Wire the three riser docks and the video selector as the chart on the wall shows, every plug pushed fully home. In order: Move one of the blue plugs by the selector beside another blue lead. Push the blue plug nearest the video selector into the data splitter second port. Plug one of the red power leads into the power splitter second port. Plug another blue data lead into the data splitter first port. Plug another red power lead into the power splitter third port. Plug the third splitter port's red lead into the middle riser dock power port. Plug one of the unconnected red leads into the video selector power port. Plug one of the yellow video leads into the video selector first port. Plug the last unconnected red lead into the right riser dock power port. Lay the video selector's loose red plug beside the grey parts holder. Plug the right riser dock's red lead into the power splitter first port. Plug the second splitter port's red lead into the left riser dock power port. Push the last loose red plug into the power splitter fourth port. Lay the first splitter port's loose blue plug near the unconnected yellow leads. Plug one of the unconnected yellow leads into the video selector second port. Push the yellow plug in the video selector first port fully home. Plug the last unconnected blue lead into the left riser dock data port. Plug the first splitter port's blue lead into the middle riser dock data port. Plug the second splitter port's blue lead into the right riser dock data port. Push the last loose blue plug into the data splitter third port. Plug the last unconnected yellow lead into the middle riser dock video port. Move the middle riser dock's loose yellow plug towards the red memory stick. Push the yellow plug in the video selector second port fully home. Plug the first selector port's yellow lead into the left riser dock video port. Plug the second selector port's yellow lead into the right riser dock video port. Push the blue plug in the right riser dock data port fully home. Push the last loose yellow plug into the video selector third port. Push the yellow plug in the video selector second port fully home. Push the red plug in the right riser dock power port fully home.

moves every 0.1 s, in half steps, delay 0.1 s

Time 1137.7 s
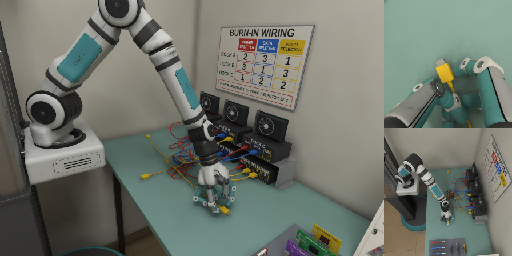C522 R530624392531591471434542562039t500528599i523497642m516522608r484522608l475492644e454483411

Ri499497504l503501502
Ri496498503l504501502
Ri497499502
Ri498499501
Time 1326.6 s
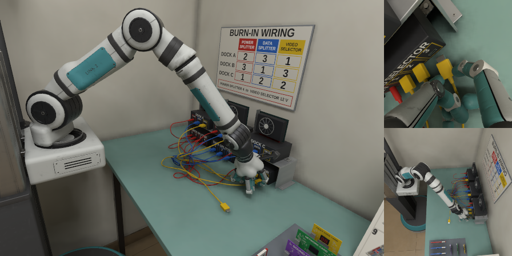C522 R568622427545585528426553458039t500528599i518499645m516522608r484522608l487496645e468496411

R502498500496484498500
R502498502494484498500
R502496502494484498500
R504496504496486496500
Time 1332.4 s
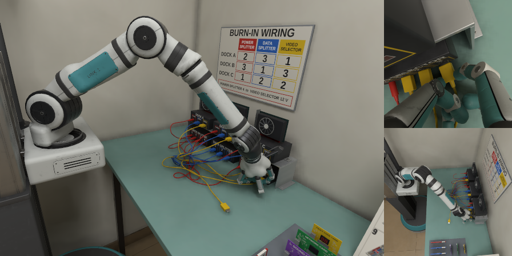C522 R573621430542583537445556438039t500528600i517504643m516522608r484522608l486501644e471500409

hold
hold
hold
hold
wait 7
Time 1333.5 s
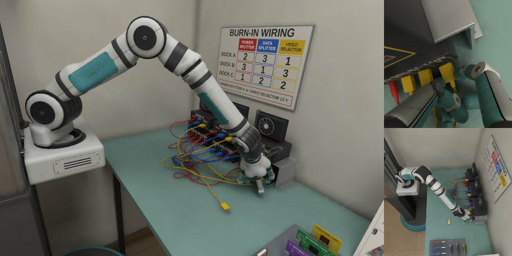C522 R573621430542583537445556438039t500528599i517504643m516522608r484522608l486501644e471500409

hold
hold
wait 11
R504498506
hold
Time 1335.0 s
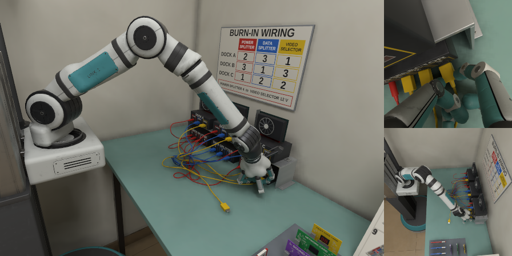C522 R573621430542583537444556438039t500528599i517504643m516522608r484522608l486501644e471500409

R500500504
R498500500
R496500498
R496500498
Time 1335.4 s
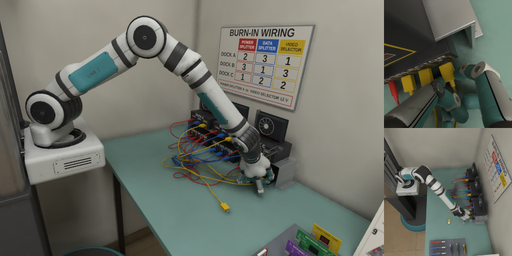C522 R572621429543583536445556438039t500528600i517503643m516522608r484522608l486499644e471500409

R496498498
hold
hold
hold
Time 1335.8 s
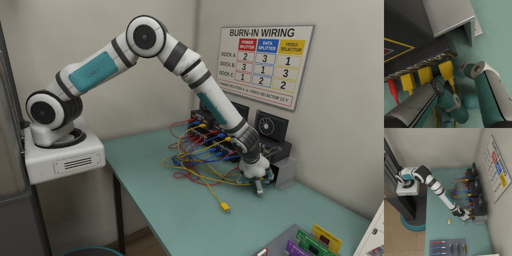C522 R572621429543583537445556438039t500528599i517502644m516522608r484522608l487498645e471500409

Ri509497499l493498499
Rl491497500
Ri509497499l491497500
Ri508498500
Ri502500501l498500501
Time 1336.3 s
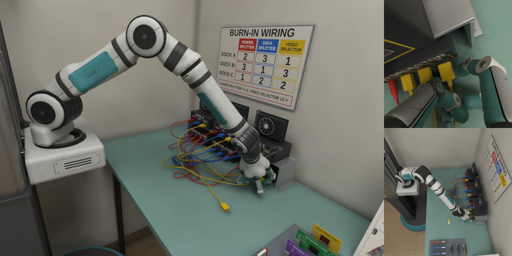C522 R572621429543583537445556438039t500528600i526499642m516522608r484522608l480495643e470500409

Ri499501501l502501503
Ri497501501l507503501
Rl509503500
Rl509503499
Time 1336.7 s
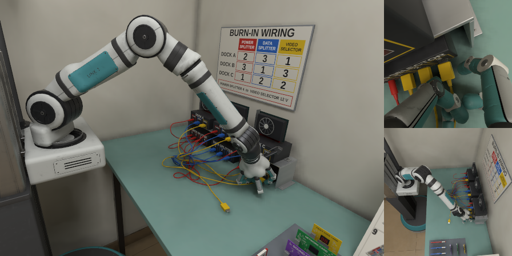C522 R572621429543583537445556438039t500528599i526499644m516522608r484522608l483497645e470500409

Rl506501498
Rl502499497
Rl494496499
Rl492495500
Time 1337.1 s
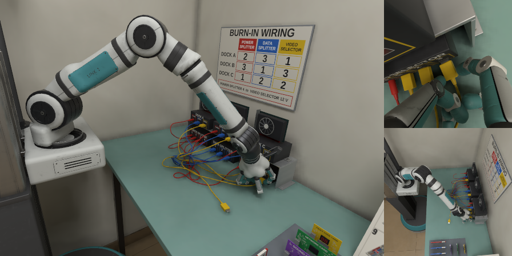C522 R572621429543583537445556438039t500528600i525500644m516522608r484522608l487498644e470500409

Rl492495500
Rl496499500
Rl501501501
Rl504504501
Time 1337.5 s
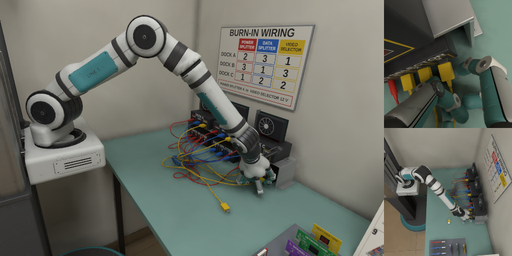C522 R572621429543583537445556438039t500528599i525500644m516522608r484522608l480494644e470500409

R498496500l507506500
R496492498l508507500
R492492497502508502500l507505499
R488494495502518504500l504502499
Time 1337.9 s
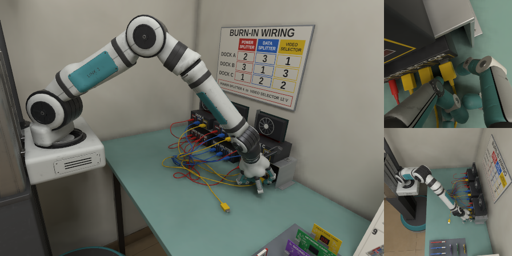C522 R572620429543583536444556439039t500528600i525500644m516522608r484522608l486500645e470499409

R484498495502522506500i499499500l498497499
R484502495502522506500i499498501l496495500
R486504495500522506500i498496502l496495502
R488506495500520506500i497496502
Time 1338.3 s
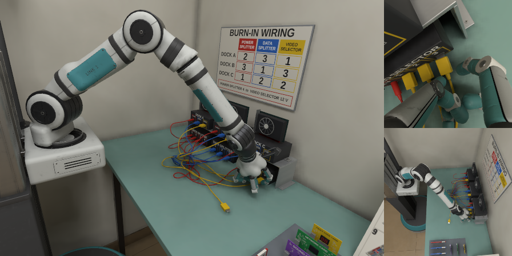C522 R569621428545584531433554450039t500528599i525498644m516522608r484522608l486497644e468496410

R492508497502512504500i497497502
R498506498i498498501
hold
hold
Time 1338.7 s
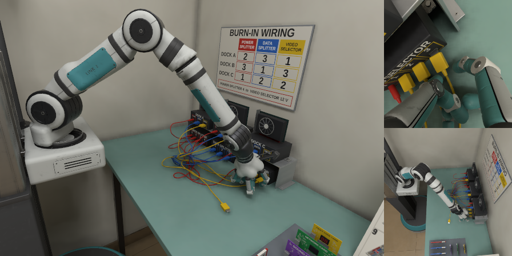C522 R568623427545585528428553456039t500528599i522494646m516522608r484522608l484495646e468497410

R498498500
hold
Ri492502500l502500500
Ri491502500
Ri491502500
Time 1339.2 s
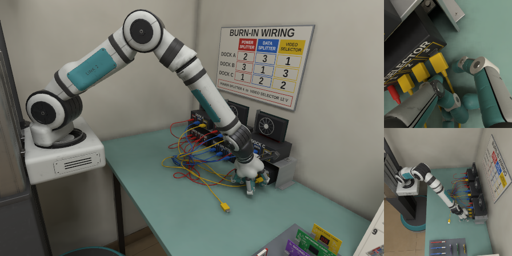C522 R568623427545585528428553456039t500528599i518494647m516522608r484522608l485495646e468497410

hold
hold
hold
hold
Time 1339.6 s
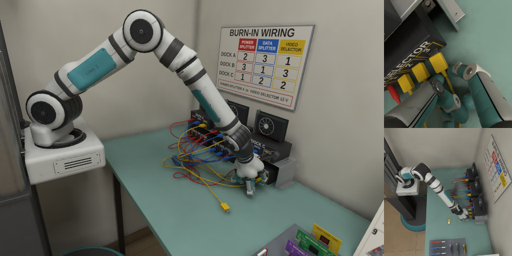C522 R568623427545585528428553456039t500528600i512496647m516522608r484522608l486495646e468497410

hold
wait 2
R498502500
R498506500
R500504502
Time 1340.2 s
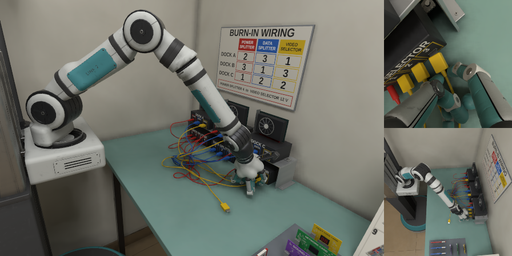C522 R568624427545585528428553456039t500528599i511496647m516522608r484522608l486495646e469497411

R504500502
R504500498
R502500496l501500501
R502498496
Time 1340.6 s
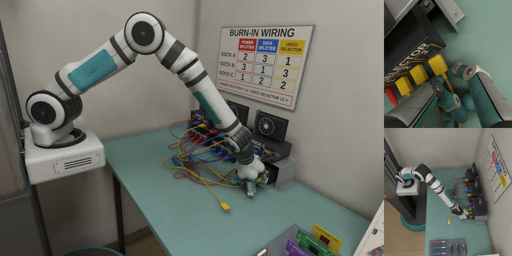C522 R569624427545585528428553456039t500528600i511496647m516522608r484522608l486496646e469498410

Rl502499501
Rl503497500
Rl504495500
Rl503494499
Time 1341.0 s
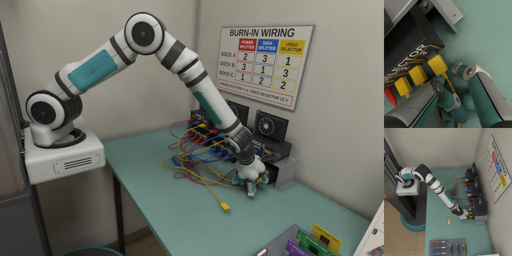C522 R569624427545585528428553456039t500528599i511496647m516522608r484522608l487497647e469498410

Rl502493498
Rl500492498
Rl498491499
Rl496491501
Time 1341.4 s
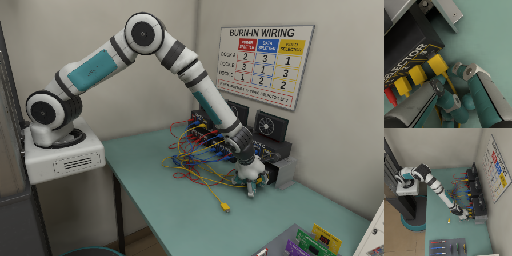C522 R569624427545585528428553456039t500528600i511496647m516522608r484522608l488495645e469498410

Rl496491503
Rl497493504
Rl502495502
Rl506497501
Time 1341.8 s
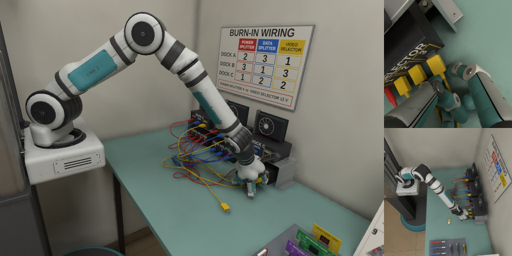C522 R569624427545585528428553455039t500528600i511496647m516522608r484522608l484494647e469498410

Rl508498500
Rl508498499
Rl506497498
Rl503496497
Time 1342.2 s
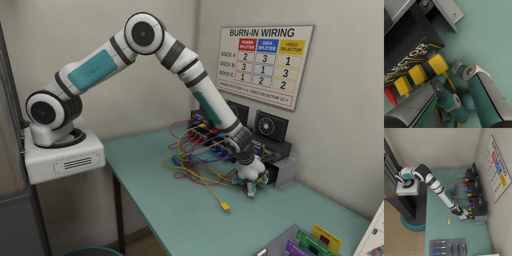C522 R569624427545585528428553455039t500528599i511496647m516522608r484522608l490497647e469498410

Rl495493500
Rl493492500
Rl492492500
Rl491491502
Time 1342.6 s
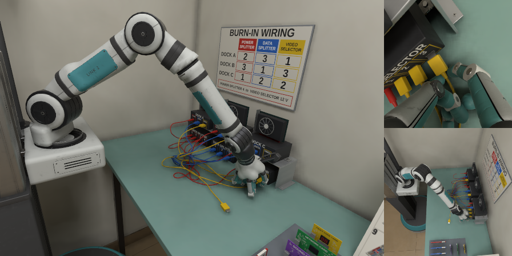C522 R569624427545585528428553456039t500528600i511496647m516522608r484522608l485495645e469498410

Rl493492504
Rl501494503
Rl511498500
Rl511497499
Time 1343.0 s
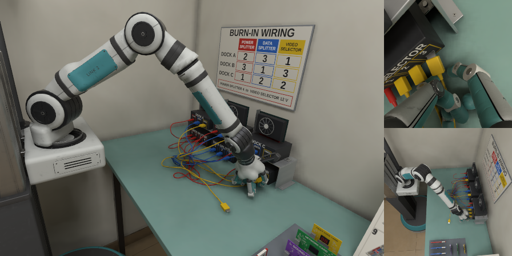C522 R569624427545585528428553455039t500528599i511496647m516522608r484522608l482494648e469498410

Rl511497499
Rl512498497
Rl511497496
Rl507496495
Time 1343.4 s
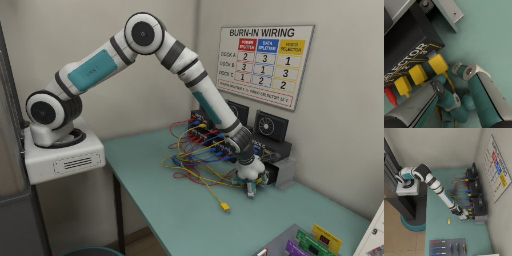C522 R569624427545585528428553455039t500528600i511496647m516522608r484522608l492497646e469498410

Rl496492500
Rl493492501
Rl492492500
Rl491492502
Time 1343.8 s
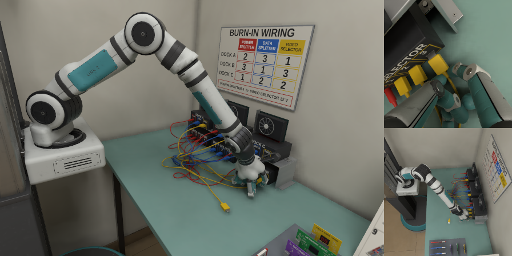C522 R569624427545585528428553456039t500528599i511496647m516522608r484522608l488496645e469498410

Rl489492504
Rl492493505
Rl502496503
Rl510499500
